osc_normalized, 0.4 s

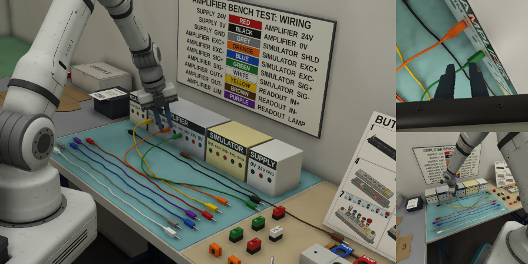R 624 -73 89, 14 -22 -97, 53 -81 26, 20. Base. Camera -719 -658 700, 86 31 -40, 35 -94 4

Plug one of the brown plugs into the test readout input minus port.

[-0.104, -0.174, -0.045, -0.081, -0.060, 0.434, 0.64, 0.000, 0.000, 0.000]
